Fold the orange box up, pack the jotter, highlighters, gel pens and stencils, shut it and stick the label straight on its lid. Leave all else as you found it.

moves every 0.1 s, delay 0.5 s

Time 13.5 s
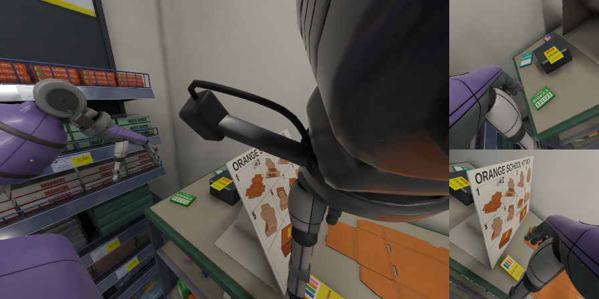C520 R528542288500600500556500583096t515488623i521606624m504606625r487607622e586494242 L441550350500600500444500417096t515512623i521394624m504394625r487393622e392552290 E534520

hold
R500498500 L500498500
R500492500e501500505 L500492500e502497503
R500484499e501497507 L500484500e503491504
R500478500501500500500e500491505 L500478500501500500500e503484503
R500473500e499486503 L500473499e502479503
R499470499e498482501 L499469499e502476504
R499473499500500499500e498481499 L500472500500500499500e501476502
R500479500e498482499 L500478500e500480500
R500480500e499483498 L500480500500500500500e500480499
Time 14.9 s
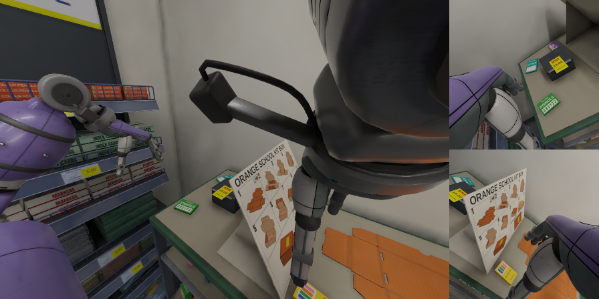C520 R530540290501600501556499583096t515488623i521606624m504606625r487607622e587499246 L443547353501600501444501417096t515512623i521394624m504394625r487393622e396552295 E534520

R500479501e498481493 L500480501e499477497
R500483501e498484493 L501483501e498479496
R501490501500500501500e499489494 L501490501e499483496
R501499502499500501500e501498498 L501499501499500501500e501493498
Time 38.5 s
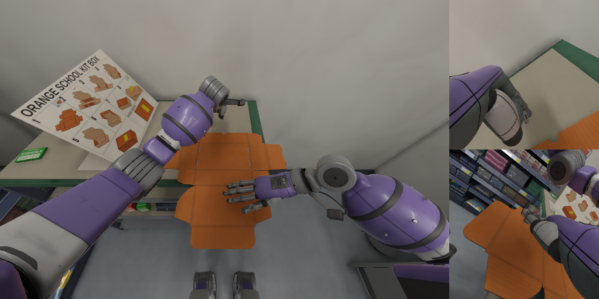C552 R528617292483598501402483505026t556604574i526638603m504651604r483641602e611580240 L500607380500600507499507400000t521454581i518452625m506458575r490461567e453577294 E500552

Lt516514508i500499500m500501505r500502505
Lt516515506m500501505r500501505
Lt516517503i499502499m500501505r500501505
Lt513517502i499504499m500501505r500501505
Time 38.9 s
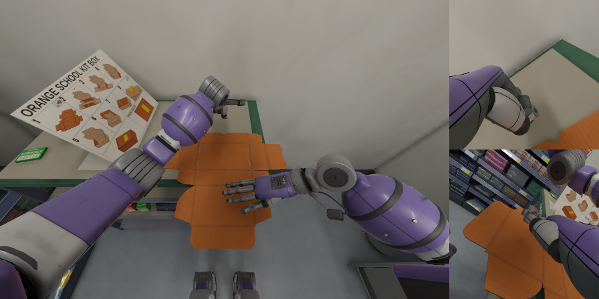C552 R529617292483598501402483505028t555604574i526640601m504653602r482645598e611580240 L500607380500600507499507400000t533453598i522442628m506461582r490462575e453577294 E500552

Lt512517500i499506498m500501505r500501505
Lt512515497i500506498m500500505r500500505
R500505500 L500501500t513514494i500504498m500500506r500500505
R499526500 L499508500t513513491i500504498m500500506r500500505
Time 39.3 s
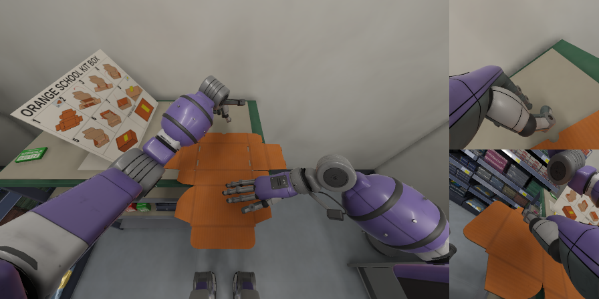C552 R529617292483598501402483505028t555604574i526641601m504653602r482645598e611580240 L500607380500600507499507400009t552475612i522439628m506463588r490465582e453577294 E500552

R499546500500499500500i500499500 L498515499t514508489i499504498m500500506r500500505
R499544500i501503496 L498521499t515503488i499505497m499499506r500500505
R500527501 L499523500t515498487r500499505
R500516501 L500523500t514496487i500504497r500499505
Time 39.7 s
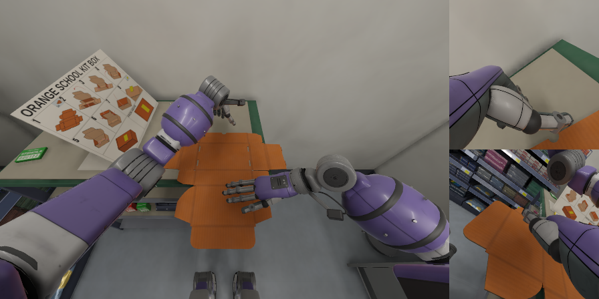C552 R529617292483598501402483505028t555604574i526641601m504653602r482645598e611580240 L500607380500600507499507400026t569495613i521445626m506464595r490466588e453577294 E500552

R500513500 L501521500t514494486i500504497r500499505
R500511501i500503496 L500518499t513494485i500504497e499502497
R500509502i500499500 L500513499t512493485i500503497
Ri500503496 L499508499t510493484i500503496
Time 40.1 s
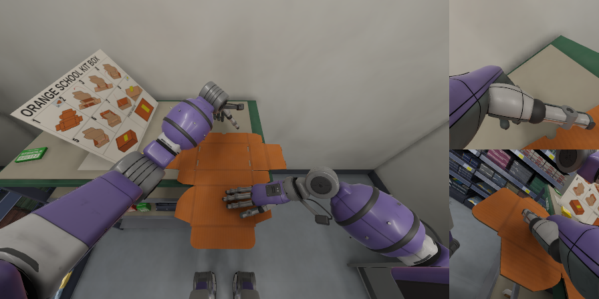C552 R528632292483598501402483504027t555604574i526639602m504653602r482645598e607584238 L499614380500600507499507400035t589507599i520452623m505463604r490465596e453580293 E500552

R500503501r500499501 L500505498t510491483i500503496
Rr500498502 L500502494t509490482i500503496
L500501488t507492484i499504495
Ri500499500 L500500485t504495490i499503495
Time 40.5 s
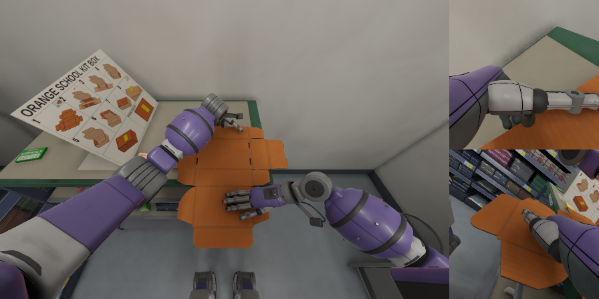C552 R528637293482598501402482504028t555604574i527641601m504653602r482646597e606586237 L499622380500600507499507400026t606501581i520456619m505463605r490464601e453581291 E500552

Ri500503496 L500500485t501499497i499503495
L500500486i500502496
L500500487
R500497499 L500500492t500500501
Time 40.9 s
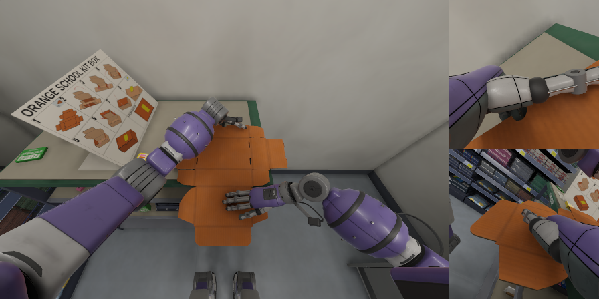C552 R528638293482598501402482504028t555604574i526641600m504653602r483645597e605586237 L499624378500600507499507400014t618490559i520460614m505463605r490464601e452583290 E500552

R500493497 L500500497t500500501
R500489497i500499500
R500484500i501502497
R501469508500501500500i501503496
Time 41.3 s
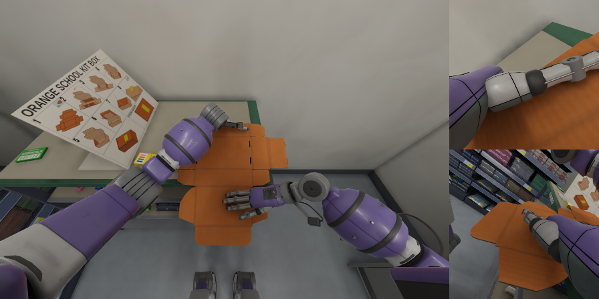C552 R528638293483598501402483504028t555604574i526641601m504653602r483645597e605586238 L499624372500600507499507400009t620488554i519464608m505463605r490464601e450586286 E500552

R501458519500502500500r500501500
R502467538500503500500
R503483555499505500500i500503496
R503494562499506500500r500501499
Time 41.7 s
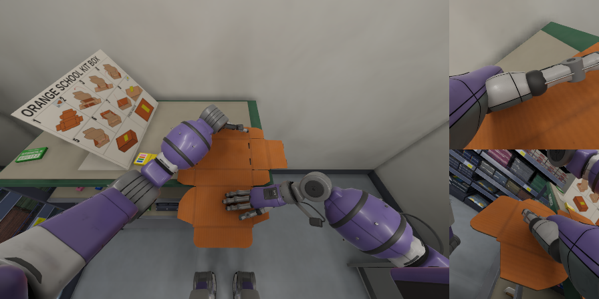C552 R528635292483599501402483504027t555604574i526639602m504653602r482644598e607585238 L499624370500600507499507400009t620487555i519464607m505463605r490464601e449587286 E500552

R502500561500505500500r500501498
R501518543501504500500
R501535522
R501539507r500501498
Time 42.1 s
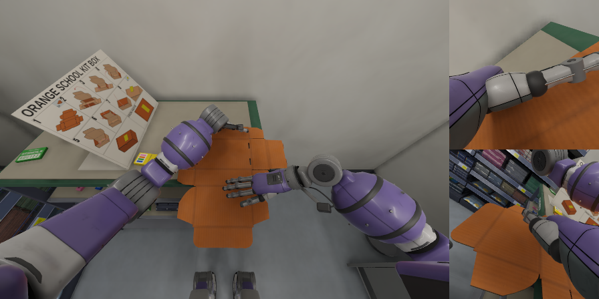C552 R529622301483599502402483507028t555604574i527641601m504653602r482645597e607583245 L499623371500600507499507400009t620487555i519464607m505463605r490464601e449587286 E500552

R501531502
R500525499 L500500500
R500524498i500502497m499499502
Rm499498503r498498502 Lr500503497
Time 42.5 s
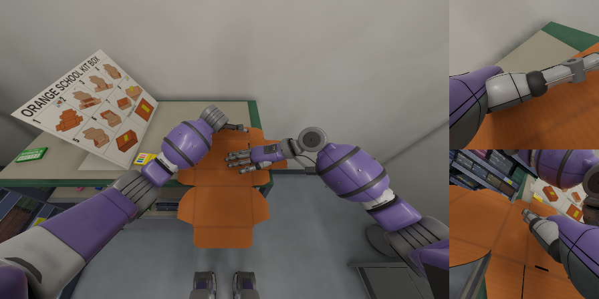C552 R530623324483598502403483514028t555604574i526641601m504653602r482645598e598586259 L499624370500600507499507400009t620487555i519464607m505463605r490464601e449587286 E500552

R499516497i499497503r497497503 Lr501504496
Ri499496504m498494508 Lr501505495
Ri499496504r497496504 Lr501505494
Ri500496504m498493509r497496504 L500497501r501505494
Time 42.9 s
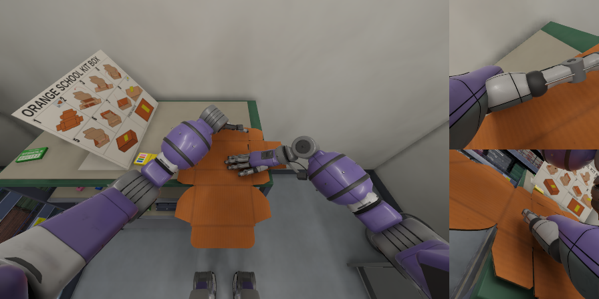C552 R530634327479598505403478514031t555604574i527643597m505657597r484648594e595589259 L499624371500600507499507400009t620487555i519464607m505463605r490463603e449587286 E500552

Ri500496503m498491511r497495505 L500493500
Ri500495503m498490512r497495504 L500487498r500504496
Ri500498500m498489513r496496504 L500485493
Rm498488514r496495504 L500485488r500503497
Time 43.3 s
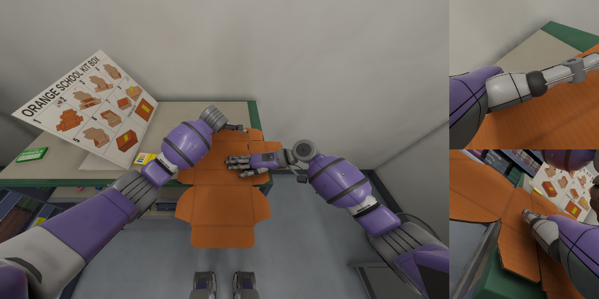C552 R530636327475597506404474514033t555604574i527645595m505659595r483649592e594590257 L499624371500600507499507400009t620487555i519464607m505463605r490464602e449587286 E500552

R500513498i500497502m498487515r496493506 L500488483
Ri500498502m498485516r496492509 L499491480i500501500m501500500r501506494
Rm498484517r496490512 L499495479i501502500r501508492
Ri500498503m497482520r495489514 L501500477i501503499m501502498r502510489
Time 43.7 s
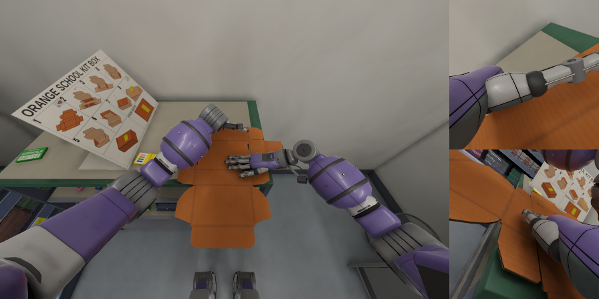C552 R529636327474596506404474513033t555604574i527645595m505659595r483651590e594590257 L499621370500600507499507400009t620487555i519464607m505463605r490464602e448587286 E500552

Rm496481521r494488515 L503504476i501505497m501504497r502510488
Ri499498503m495480522r493487517 L503507477i500506494m501506495e493508489
Ri498498503m494479523r492486518 L504510478i499508491m500507494
Ri498498503m493478523r492484519 L506511479i499509490m499508493
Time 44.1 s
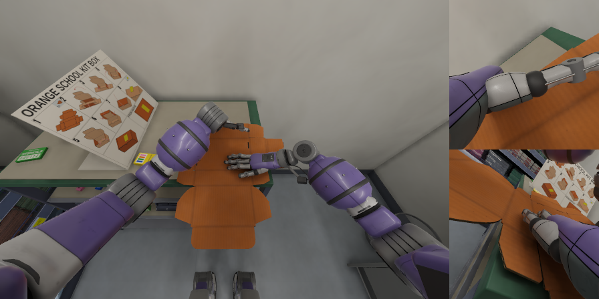C552 R529636326474596507404474512034t555604574i527645593m506660593r484652585e594590257 L499617365500600508499508400010t620487555i520463608m505461606r490461604e446588284 E500552

Ri497498504m492477523 L509512480i498510489m499508492r501510492
Rm489477522r489484519 L508511482i497510489m498507492r501509494
Ri497499502m487476523r488483519 L508509484i496510490r500509496
Ri496497503m485478521r487483519 L508508486m500505492r500509496
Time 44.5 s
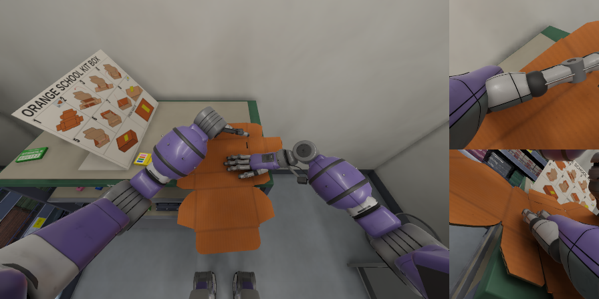C552 R529635326474596507404473510033t555604574i529644594m509659593r487652585e595590257 L498617358501600507499507400011t620487555i520463610m506461606r490461603e443591280 E500552

Ri496497503m485477521r485483518 Li498510491m501505492r500509495
Rm484477522r484482519 L508505487i500510491m502506491r501510491
Ri497497504m484474523r483481519 Lm502507490r502510488
Rm483476522r483479520 Li501511489m503509489r503510488
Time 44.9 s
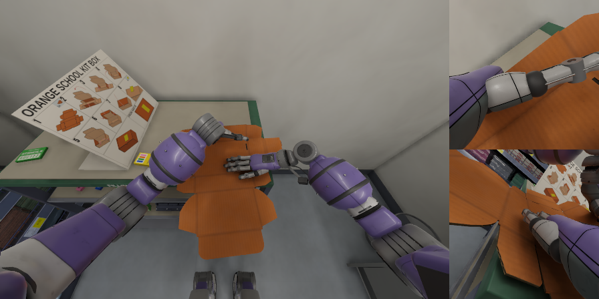C552 R529635325472596507404472508032t555604574i528644596m512657596r489651589e595590256 L497620355502600507500507400009t620487555i519465607m505463605r490462603e442592277 E500552

Rm483474522r485478521
Ri498498502m485473523r485477521
Rm484473522r485475522
Rr484475521
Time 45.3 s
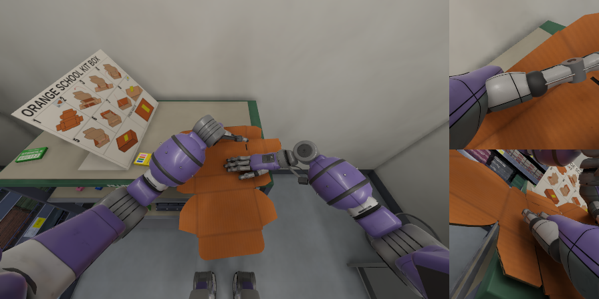C552 R529635325472596507404471507031t555604574i527643596m511656598r488650591e595590256 L497621354502600506500506400010t620487555i519464608m505461606r490463606e442593277 E500552

Ri499500500m483473521r484474521
Rr483474521
Ri500501499m482473521
Ri502501499m481473521r483474520
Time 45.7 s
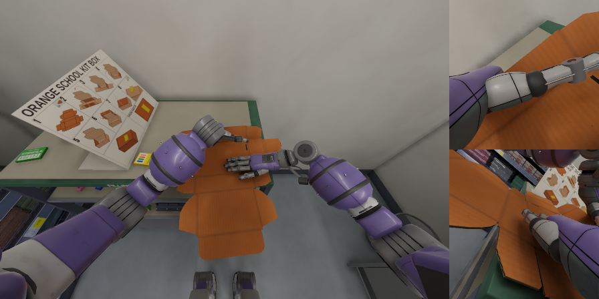C552 R528634325471595507405470507029t555604574i525642599m510654601r487648594e595590256 L497621354501600506500506400010t620487555i520464608m506461606r490463606e442593277 E500552

Ri502501498r482473520
Rm480473520r482473520
Rr481473519
Rm479473519r482472520
Rr482472520
Rm479473519
Rr482472520
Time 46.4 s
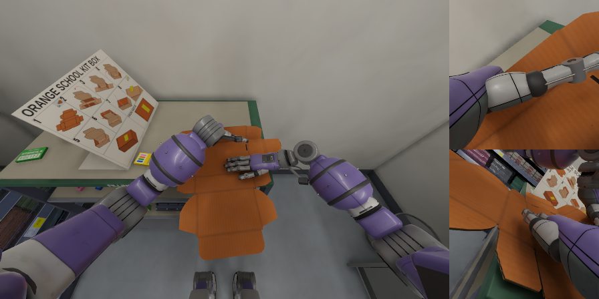C552 R528634325470595507405470507029t555604574i526643597m508653602r485646596e595590256 L497621355501600506500506400010t620487555i520464608m506460606r490463606e442593277 E500552

Rm479474518
Rm479474518
Rr482471520
Rm478474518
Rm478474517
hold
Rr482470520
Rm477475517
hold
Rr482470520
Rm477476516
Rm476476516
hold
Rr482469521
hold
hold
Rm477477516
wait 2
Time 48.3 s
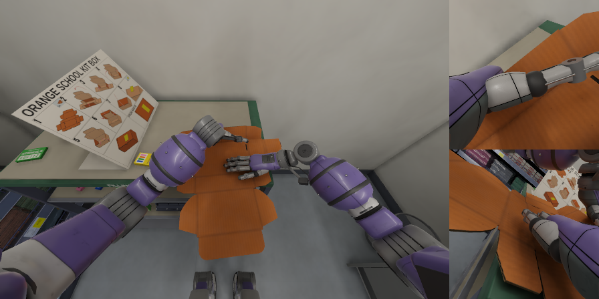C552 R528634324470595507405470507029t555604574i527643597m504653603r483645597e595590256 L497621355501600506500506400010t620488555i520464608m506460606r490463606e442593278 E500552

Rm481476517r481469521
Rm482476517
hold
Rm483476517
hold
Rm484476517
Rm485476517
hold
Rm486477517
hold
Rm487477517
hold
Rm488477518
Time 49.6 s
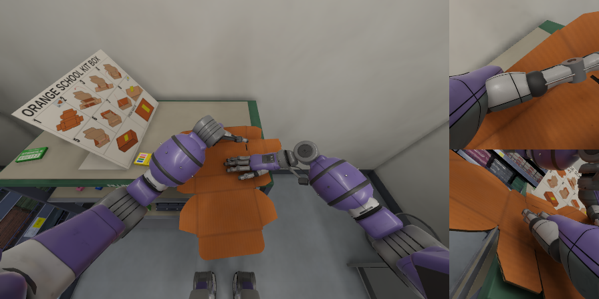C552 R528634324471595508405470507029t555604574i527643597m501654602r484646597e595590256 L497621354501600506500506400010t620488555i520464608m506460606r490463606e442593277 E500552

Rm489477518
Rr481469521
Rm490477518
Rm490477518
Rm491477518
Rm491477518
Rm492477518r481468521
hold
Rm492478518
Rm492478518
Rm492478518
Rm492478518
Rm493478518
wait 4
Rr479469521
Rm493478519
hold
hold
Rm493478519
Rm493479518
hold
Rm493478518r479468521
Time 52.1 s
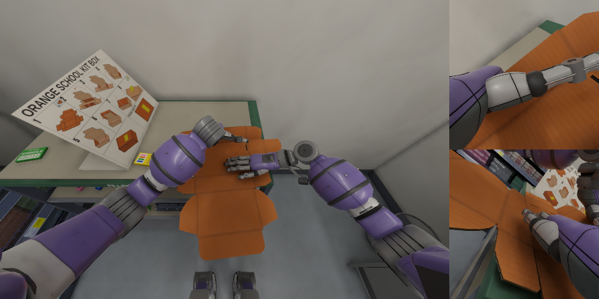C552 R528634325471595508405470507030t555604574i527643597m504654602r486646597e595590256 L497621354501600506500506400010t620488555i520464608m506460606r490463606e442593277 E500552

Rm493479518
hold
Rm493478518
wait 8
Rr479469521
hold
L508501489
L508498492
Rr479469521 L508494496
L508491502
Rm493479517 L508489508
Rm493479517 L508489515
L505489519
Rr481468521 L503490523i500492505m498495505r498495499
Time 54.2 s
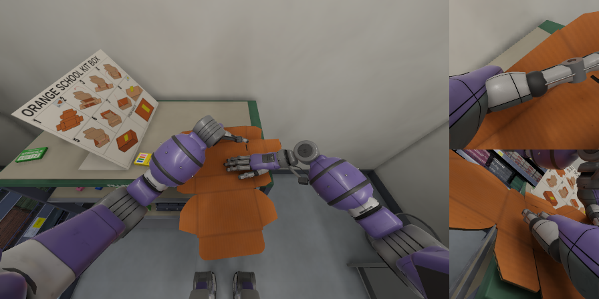C552 R528634325471595508405470507029t555604574i527643597m504653602r486645597e595590256 L497621354501600506499506400010t620488555i520465608m506461606r490463605e442593278 E500552

Rm500480517 L501488524i500490505m498491509r498492501
Rm503480517r487468521 L501480525i500491505m499488511r498492501
Rm506481517r491471520 L500470522i501495501m500492506r500497497
Rm507482516r496474516 L495454511501502500500i500503496m500500499r500505494
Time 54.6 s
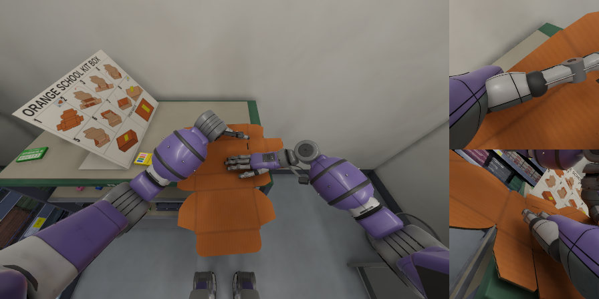C552 R528633326470595509405470508029t555604574i527643597m501653602r484646596e595590257 L498619358501600506499506400005t620488555i520470605m507465602r491467602e444591281 E500552

Rm507482515r498476516 L485447496501505500500i499505497m500507493r501506497e481486511
Rm508483515r499477516 L466458480503510499500m500508493r501506500e457497494
Rm508484515r500478515 L450476467505515499500i500504499e437507474
Rm509484514r500479515 L441489460506518498500m500503498e427508458
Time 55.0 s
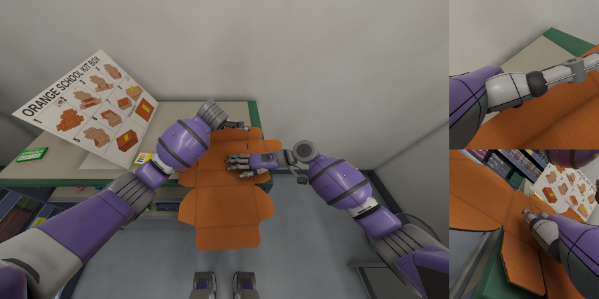C552 R528635327474596509404473510028t555604574i527643597m495651603r470639602e594590257 L499613368500600507499507400015t620488555i520459610m505455612r489458604e448584288 E500552

Rm509484514r500480515 L440491459506519498500i500501500
Rm507484514r500481514 L440491458506519498500
Rm507485514r500481514 L442493458506518498500
Rm508485514r500482514 L450499455506518497500
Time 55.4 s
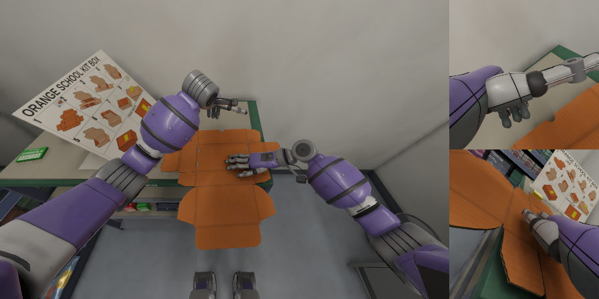C552 R528634327474596508404474511028t555604574i527643597m497651604r472639602e594590257 L492595366502599510491510401011t620488555i520463608m505460607r490463600e440581290 E500552

Rm508485514r500483513 L458507453506518496500
Rm509484514r501484513 L471514455505516495500e456454432
Rm509484514r501484513 L482519458504514495500e471460442
Rm509484514r501485512 L490522460504512495500e490483448
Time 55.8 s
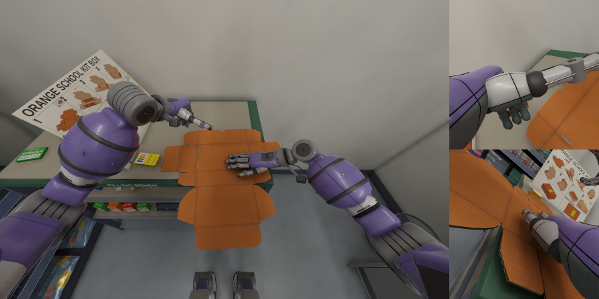C552 R529635327475596508404474513029t555604574i527643597m500652603r475640602e594590257 L465590347509598520463522409009t620488555i520465607m505463605r491465601e403580263 E500552

Rm509484514r499485512 L491525459504512494500e505504446
Ri500501500r500486512 L489528452504514493500e515513441
Ri500501500r500486512 L486531447505515493500e526520438
Ri500500501r501487512 L486534443506517493500
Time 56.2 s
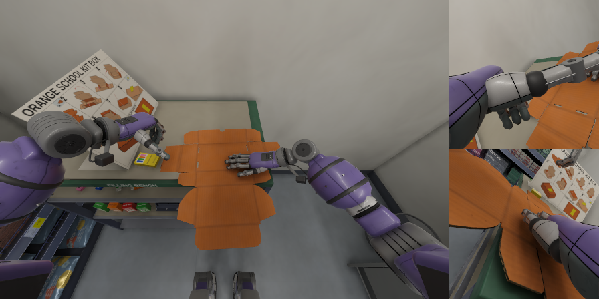C552 R529635327475596508404474514029t555604574i527643596m502653602r477641601e594590257 L451592330518595525446531421009t620488555i519465607m505463605r491465601e387568241 E500552

Rm508483515r501487512 L486537438507519492500
Ri499500500r502487512 L487537437507519491500
Ri500500499r502487512 L488535439506518491500
Rr502487511 L490532445505517492500
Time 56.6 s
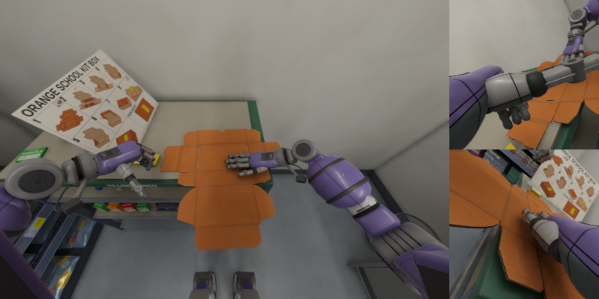C552 R529635327475597507404474514030t555604574i527644596m504654601r479643600e594590257 L447602309533591526435542437009t620488555i519465607m505463605r491465601e390568211 E500552

Ri500499501m507482516r502488511 L492526457504514494500
Rm506482516r502488511 L496516475502509496500e501500499
Rr502488511
Ri500499502m505481517
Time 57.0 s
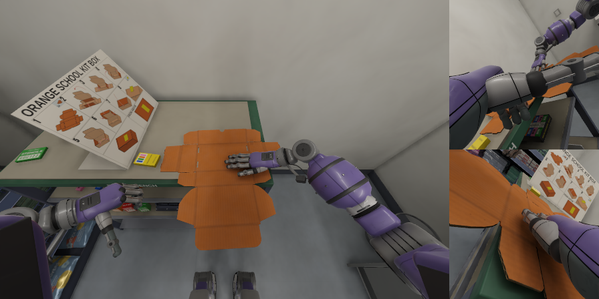C552 R529635327475597507404474515031t555604574i527645596m505654601r480644599e594590257 L442614287547584526428554456009t620488555i519465607m505463605r491465601e402574195 E500552

Ri500498502r502489511
hold
Ri499500500r503489510
Ri499498502m504480518 L501501501
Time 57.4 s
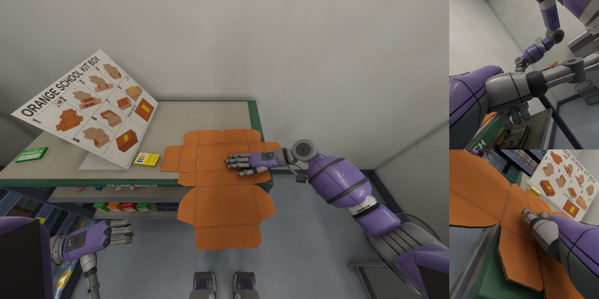C552 R529635327475597507404475515031t555604574i527645595m506654601r481644599e594590257 L438624269559577523427563474009t620488555i519465607m505463605r491465601e407576190 E500552

Rr503489510
Rr503490510
Ri500498503
Rm503479518
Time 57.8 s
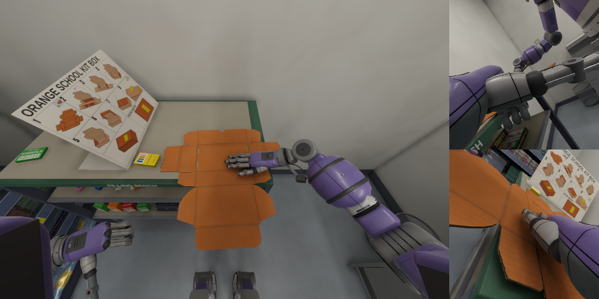C552 R529635327475597507405475515031t555604574i527644595m506654601r482644599e594590257 L439624268559578521427563474009t620488555i519465607m505463605r491465601e407576190 E500552

Ri500497503m503479519
Lt500495502i501494505m500499502
Ri500497503m503478519r503491509 Lt496475508i503467516m499486513r499493507
Lt480443515i505427512m498442525r496468520
Rm502478519 Lt453424518i508411493m499407510r493422516
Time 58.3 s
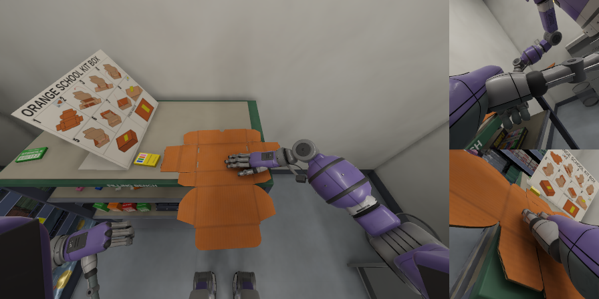C552 R529635327475597507405475516031t555604574i527644596m506655600r482644598e594590257 L439625269559578521427563474009t620488555i519465607m505463605r491465601e407576190 E500552

Lt442433513i503425474m500403484r493404492
Lt454460506r495424477
Rm502477519r504492508 Li499485487m501474481
Ri500497504 Lt488494500i500495495m500491491
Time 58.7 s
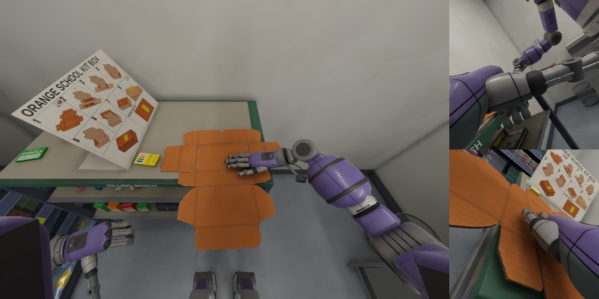C552 R529635327475597507405475516030t555604574i527644596m506654601r482644598e594590257 L439625269559578521427563474009t619475559i522447619m505455613r490461605e407576190 E500552

Lt498499500i500500501m500501500r501500500
Rm501477520r504492507 Lt522517503i498506507m500513511r503515513
Ri500497503r504493507 Lt522516504i497505506m500516514r504515513
Lt521516502i497514512m499517512r502516512
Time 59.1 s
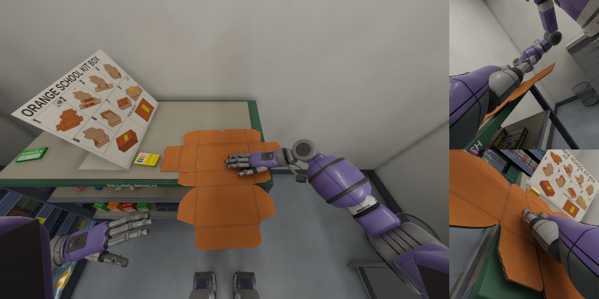C552 R529635327475597507405474516030t555604574i527644596m505654601r482644599e594590257 L439625269559578521427563474029t568402575i527362602m504355610r483367609e407576190 E500552

Rr504493507 Lt518516499i499515512m499518511r500517510
Rm501476520r504493507 Lt519519497i501516511m498518509r497518509
Lt518520496i504517510m498519508r495519508
Rr504494507 Lt516521495i503518508m499519506r497519506
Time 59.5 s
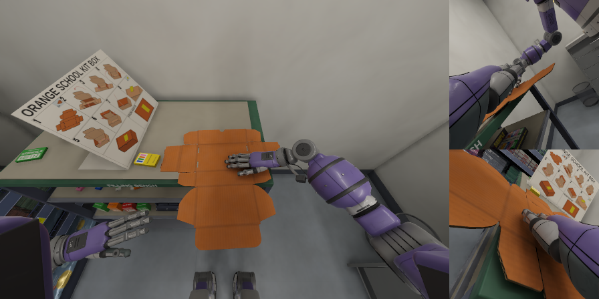C552 R529635327475597506405474515030t555604574i527644597m505654601r482644599e594590257 L439625269559578521427563474031t569404577i525361602m504356610r484364607e407576190 E500552

Rr504494506 Lt515523494i502518507m500520505r500519504
Rm501475520 Lt513524493i499518505m501520503r502519503
Ri500497504 Lt512524492i498518504m501520502r502519501
Rm500475520 Lt509525491i498518502m501520500r502519500
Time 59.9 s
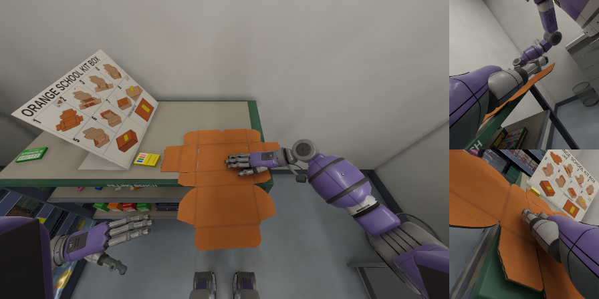C552 R529635327475597506405474515030t555604574i527644596m505654601r482644598e594590257 L439625269559578521427563474031t589422577i524376614m503375623r485383619e407576190 E500552

Rr505495506 Lt507525490i498518501m501519499r502519498
Rm500475521r505495505 Lt505522491i498518500m501519497r503518497
Ri500496504r505495505 L504491516498495503500t503518493i498518498m501519496r503518496
L509477540495487506500i498518497m501518494r503517494
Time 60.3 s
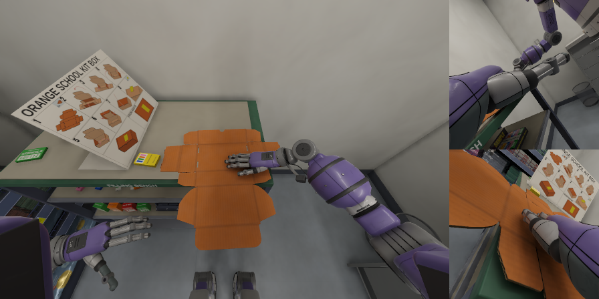C552 R529635327475597506405474515030t555604574i527644597m505654601r482644598e594590257 L439625269559578521427563474035t610452569i526400624m503403630r483410625e407576190 E500552

L513467558493481508500i498517496m500517493r502516493
Ri501497503r504496505 L514464562492479509500i498517494m500517492r502516492e475489523
L514465559493480508500i499516493m501516491r502515491e466482532
Rm501474521r504496505 L513467555494481507500i499516492m501514490r501511492e461475541
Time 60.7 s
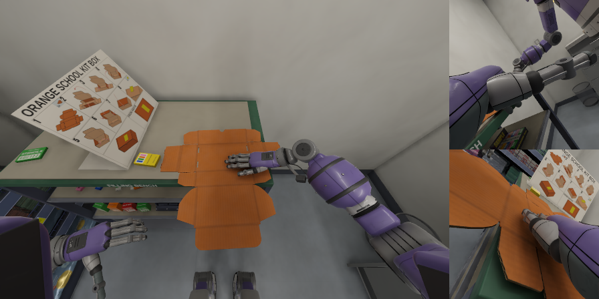C552 R529635327475597506405474515030t555604574i526644597m505654601r482644598e594590257 L439625269559578521427563474040t619477559i524420626m504424629r485431624e407576191 E500552

Rr503496504 L513469552494482507500i499515491m501509491r501506493e463474549
Rr503496504 L513470548495484506500i499512491m500506493r500503495e477488550
L511472546496485506500m500503494r500502495e490502551
Rm501473522 L511475546496485506500m500502495r500502495e497510554
